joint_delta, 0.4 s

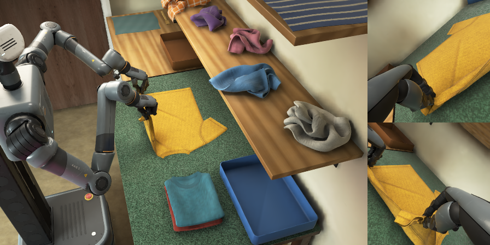R joints 31 13 -30 128 12 -109 34, 505 -42 130, 2 1 -100, 97 26 3, 0, tips 15 41 124, 24 53 126, 6 45 64, -14 42 56. L joints 38 88 -53 134 44 -56 66, 529 231 57, 2 -1 -100, -100 10 -2, 0, tips 14 -42 124, 24 -50 125, 6 -52 125, -13 -47 121. Torso joints 508. Base. Camera 345 -1099 1070, 21 70 -68, 95 -30 -2

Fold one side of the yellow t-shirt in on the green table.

R504502503490497510499500t503512496i499486494m500500500r500500500 Lt507466482i498522490m500512494r500500500 B500500500
